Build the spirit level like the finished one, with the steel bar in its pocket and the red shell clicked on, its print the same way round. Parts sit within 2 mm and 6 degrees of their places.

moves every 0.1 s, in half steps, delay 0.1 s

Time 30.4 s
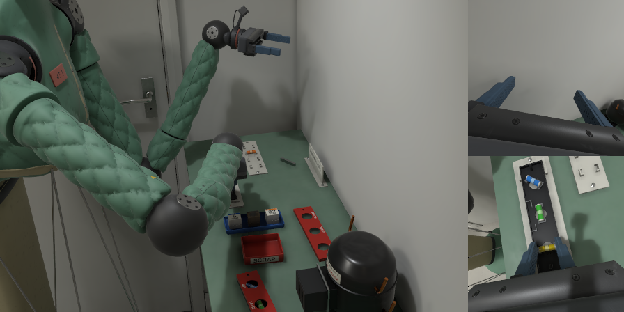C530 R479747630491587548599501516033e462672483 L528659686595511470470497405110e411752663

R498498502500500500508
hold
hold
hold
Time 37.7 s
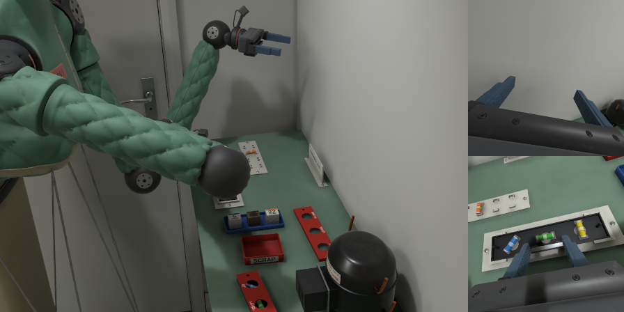C530 R473746645562578509516499401059e483671528 L528659687595511470470497405110e411752663

R500504500493500535500
R500500500498500522500
hold
hold
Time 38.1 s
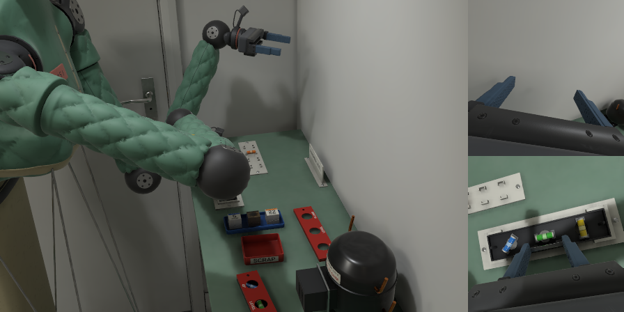C530 R473747645542591507516500401059e482669524 L528659687595511470470497405110e411752663

hold
R498498500500500500510
R498498500500500500508
hold
hold
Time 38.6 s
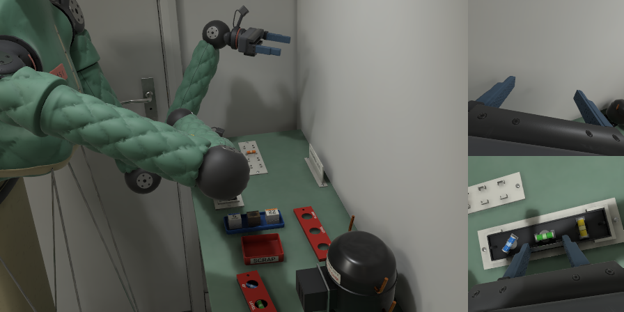C530 R473747645541591507516500401067e482669524 L528659687595511470470497405110e411752663

hold
hold
R498488500e502488498
R501476496500502500500
R516458481500508500500
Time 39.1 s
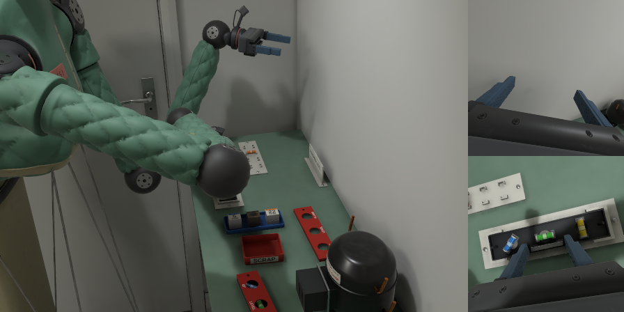C530 R473746645541591507516500401067e483668524 L528659687595511470470497405110e411752663

R536446460500518500500
R563452435500534498500e492468444
R584468414499548496509
R592482404498560498500
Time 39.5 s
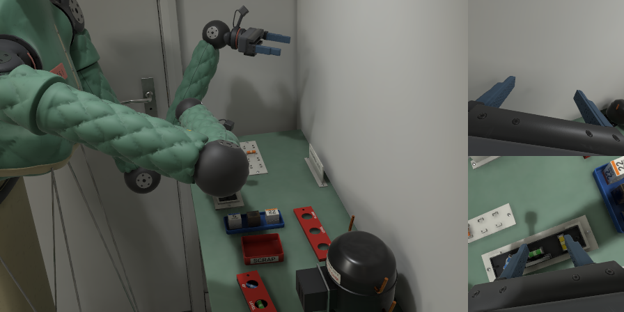C530 R484737635543590499497500400067e482662517 L528659687595511470470497405110e410752663

R595488400498568498500e476506443
R596492402499574496500e482504458
R591494407497574495500
R591496406497574495500
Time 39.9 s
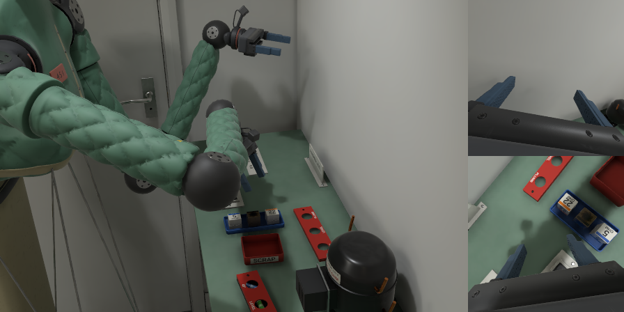C530 R505735614538590477448500415076e478662504 L528659686595511470470497405110e411752663

R591500406497572495500
R589504409496568497500e490510486
R586506413496562497500
R579510419496550497500
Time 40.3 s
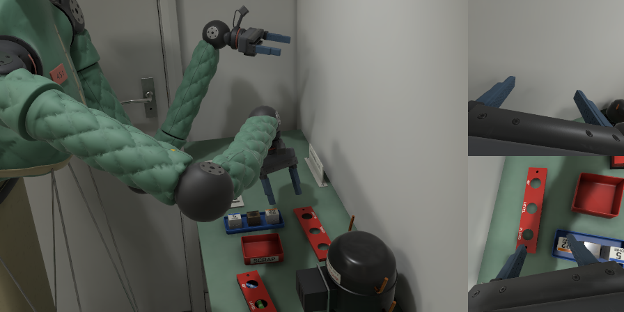C530 R525736593522588459412500453076e475664499 L528659686595511470470497405110e411752663

R569514428498538498500
R551522449498524498500
R533528466498516500500
R515520485
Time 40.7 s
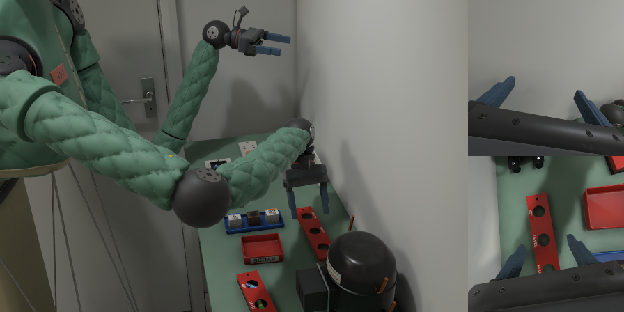C530 R538740579511588453403500477076e473666496 L528659686595511470470497405110e411752663

hold
R500496502
hold
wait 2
R497496504
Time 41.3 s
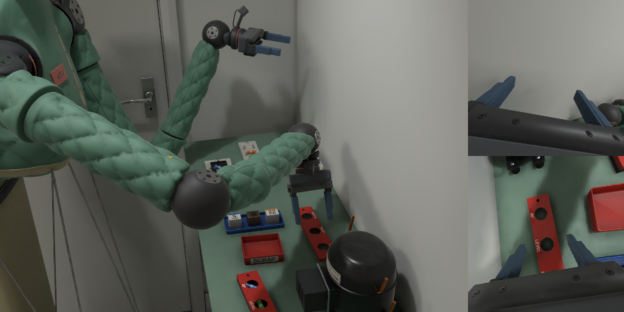C530 R540742578510587453402500479076e473667497 L528659686595511470470497405110e411752663

hold
R497496504
hold
hold
hold
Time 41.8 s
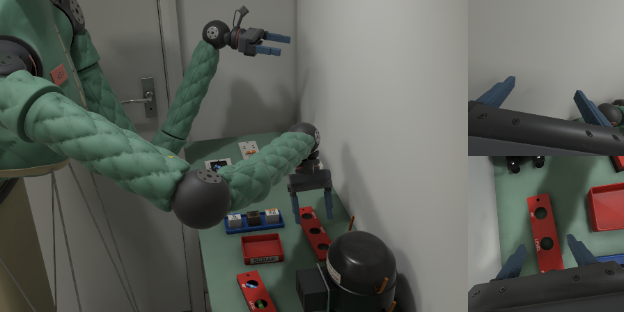C530 R540742578510587453402500479076e473667497 L528659686595511470470497405110e411752663

R500518498500500500488
R501538494
R500540492
R499528494
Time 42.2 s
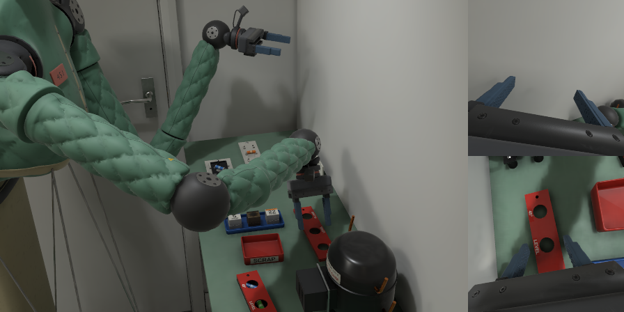C530 R540748577510587452402499479064e472669498 L528659686595511470470497405110e411752663

R498516498
hold
hold
R498498502500500500476
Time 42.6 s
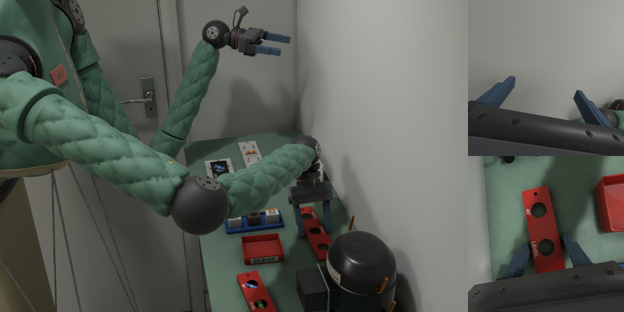C530 R540751577510587453402500479064e472671498 L528659686595511470470497405110e411752663

hold
hold
R498498500500500500500
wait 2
R498486502
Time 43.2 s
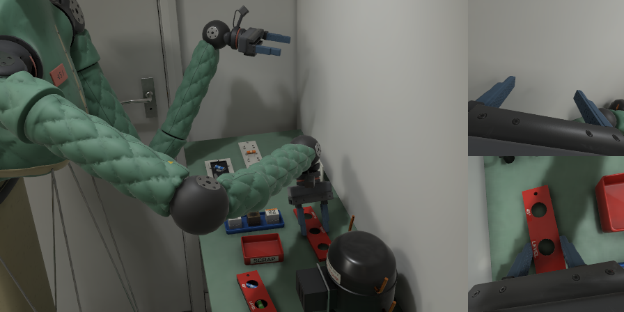C530 R541751577510587453402500479051e472671498 L528659686595511470470497405110e411752663

R498472502
R495446503e510474502
R488424510500496500500
R472412529500472500500
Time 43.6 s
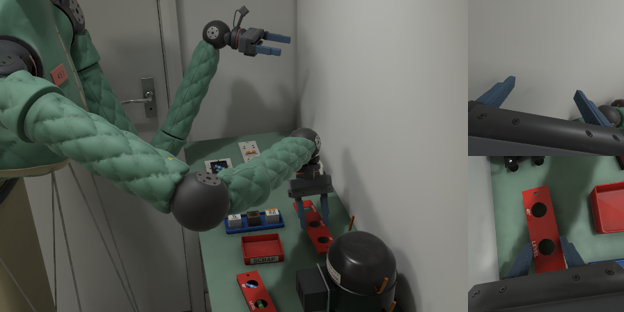C530 R540743577510588453402500479051e472668497 L528659686595511470470497405110e411752663

R455414544500448500500
R443434552500436500500
R440456556500432500500
R444470557500430500500e502470490
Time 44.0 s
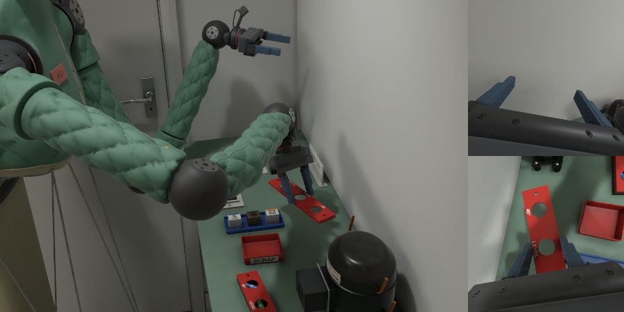C530 R530728586528588460418500443051e473658492 L528659686595511470470497405110e410752663

R447478553500430500500e500472490
R447484551500432500500e497476485
R447488551500430502500e495482485
R450488549500430500500e493482482
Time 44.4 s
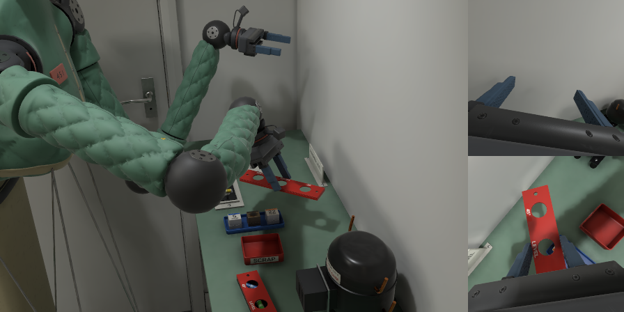C530 R519724598544587479457500410051e472652488 L528659686595511470470497405110e410752663

R450492547500432500500e493482482
R451494546500432500500e491486482
R452494548500430500500e491486482
R450498547500430502500e493482482
